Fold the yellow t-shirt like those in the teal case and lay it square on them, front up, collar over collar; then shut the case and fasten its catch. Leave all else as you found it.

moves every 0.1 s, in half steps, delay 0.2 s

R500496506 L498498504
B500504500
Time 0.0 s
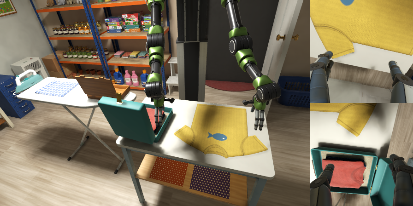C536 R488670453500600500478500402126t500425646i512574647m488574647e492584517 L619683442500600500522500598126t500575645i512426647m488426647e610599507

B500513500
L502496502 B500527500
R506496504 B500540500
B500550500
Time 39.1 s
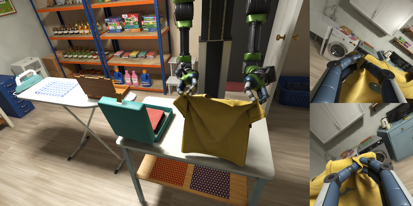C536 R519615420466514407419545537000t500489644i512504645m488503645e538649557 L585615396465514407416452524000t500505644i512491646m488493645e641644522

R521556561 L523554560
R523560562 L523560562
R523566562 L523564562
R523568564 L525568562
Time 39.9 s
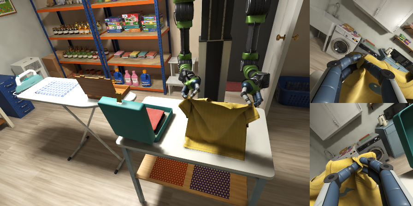C536 R527635440465514407419545537000t500489644i512504645m488503645e543653582 L593635415465514407416452524000t500505644i512491646m488493645e647652545

R518552551 L518550551504500498500
R518546547502500500500 L518546545
R515542541502500500500 L515540541
R513536537 L515536537502500500500
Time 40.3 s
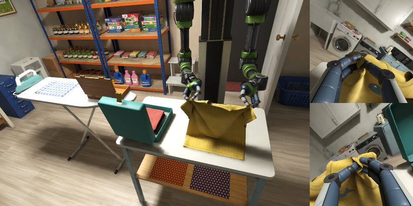C536 R530644449465515408419545538000t500489644i512504645m488503645e544652593 L596644424465516408415452524000t500505644i512491646m488493645e650653555

R510532531502500500500 L512532531
R510526527 L510528527
R508524525502500500500 L508524525
R508520521 L508520523502500500500
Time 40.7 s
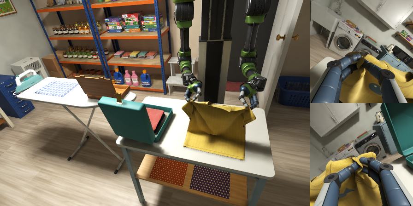C536 R532650454465516408419544539000t500489644i512504645m488503645e544651598 L598650429465517408415452523000t500505644i512491646m488493645e651653561

R505514516 L505514516
hold
hold
hold
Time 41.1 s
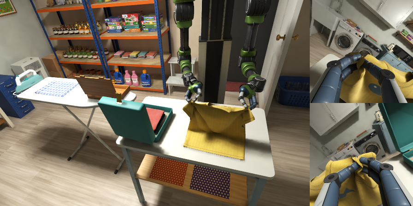C536 R533653457465517408419544539000t500489644i512504645m488503645e544651601 L599653432465518408415452523000t500505644i512491646m488493645e652653564

hold
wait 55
B496500500
B485502500
B469504500
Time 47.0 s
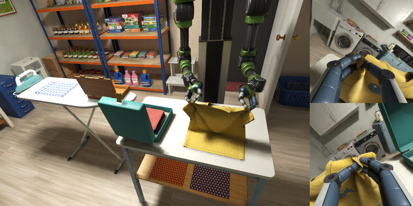C536 R533653457465517408419544539000t500489644i512504645m488503645e544651602 L599653432465518408415452523000t500505644i512491646m488493645e652653564

B457505500
L508492519498500500500 B453505500
L506492520 B460505500
B475503500
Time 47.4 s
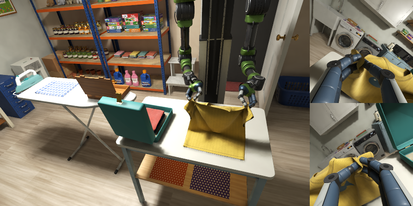C536 R536654467465517408419544539000t500489645i512503645m488503646e549651616 L602653442465518408415452523000t500505644i512492646m488493646e657653578

Lt500473482
hold
hold
hold
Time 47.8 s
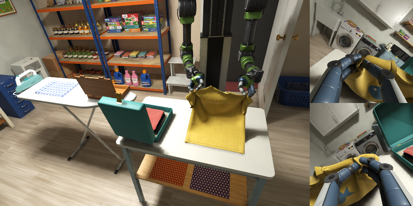C536 R541652480465516408419544538000t500489644i512503645m488503645e552651621 L607652455465517408415452523000t500504644i512492646m488493646e659653584

hold
hold
hold
hold
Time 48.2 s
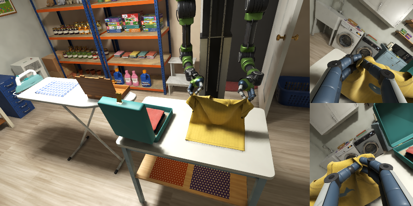C536 R540653477465517408419544539000t500489644i512503645m488503645e551651622 L606653452465518408415452523000t500504644i512492646m488493646e659653584

hold
hold
hold
hold
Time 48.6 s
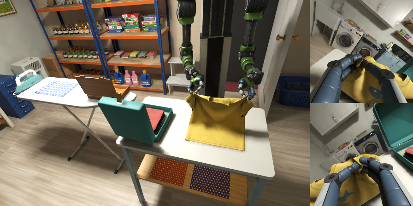C536 R540653477465517408419544539000t500489644i512503645m488503645e551651621 L606653452465518408415452523000t500504644i512492646m488493646e659653584

hold
hold
hold
hold
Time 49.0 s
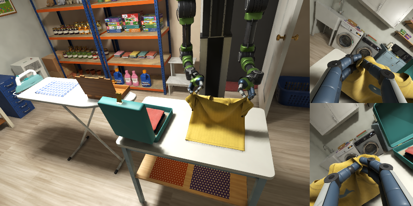C536 R540653477465517408419544539000t500489644i512503645m488503645e551651622 L606653453465517408415452523000t500504644i512492646m488493646e659653584

hold
hold
hold
hold
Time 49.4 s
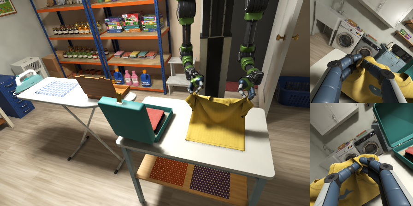C536 R540653477465517408419544539000t500489644i512503645m488503645e551651622 L606653452465518408415452523000t500504644i512492646m488493646e659653584

hold
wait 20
R503506508500498500500 L503506508
R505514514502496500500 L505514516502500500500
R508522521 L508524523
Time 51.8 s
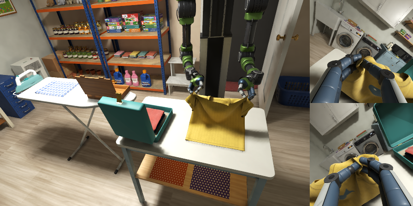C536 R540653477465517408419544539000t500489644i512503645m488503645e551651622 L606653453465518408415452523000t500504644i512492646m488493646e659653584

R508524525504494498500 L510526527504500498500
R508528527504494498500 L510530529504500498500
R510530529504492498500 L512532531504500498500
R510534531506492498500 L513536535506500498500
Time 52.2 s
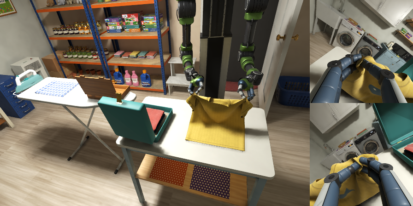C536 R541657481468519407418544537000t500489644i512503645m488503645e552650625 L607657457465520408415452522000t500504644i512492646m488493646e660652588

R513538537506490498500 L515540537506500498500
R513542541508490497500 L515544543508500497500
R516544545508490497500 L518546545508500497500
R516548549510488497500 L518548551510500497500
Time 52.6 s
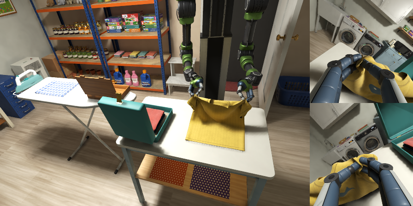C536 R543664486473523406417544534000t500489644i512503645m488503645e553649630 L609664462466523409414453520000t500504644i512492646m488493646e661652594

R518550551512488497500 L520550551512500495500
R518552555514488497500 L520552553514500495500
R520552555516488497500 L520552555516500495500
R518552557516488497500 L518552555516500495500
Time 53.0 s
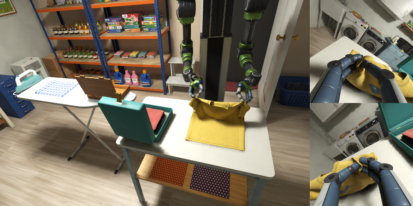C536 R546672494480529406415543531000t500489644i512503645m488503645e555647636 L613673470466530411413454518000t500504644i512492646m488493646e662650601

R518552557516488497500 L520550555516500495500
R518550555516488499500 L520546555514500495500
R518548555516488499500 L520542553514500495500
R518542551516488499500 L518540551516500495500
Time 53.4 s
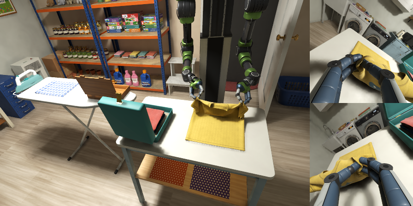C536 R550681504487538408414542529000t500489644i512503645m488503645e557644642 L616682479467538414412455514000t500504644i512492646m488493646e662648608

R518538549516490499500 L516536547516498495500
R516534545516490499500 L516534545514500495500
R515530543514492499500 L515530541512500495500
R513526537512492499500 L513526537512500495500
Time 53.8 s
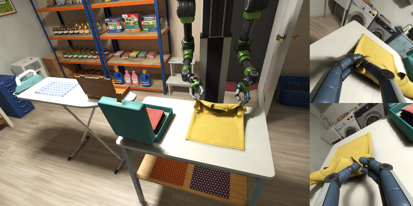C536 R553688512493546411413540528000t500490644i512503645m488503645e560642646 L619688488469546417410457509000t500504644i512492646m488493646e662646614

R513522533512494499500 L512522531512500495500
R510520529510494499500 L510518527510500495500
R510518527510494499500 L510516525508500497500
R508516523508494499500 L508514523508500497500
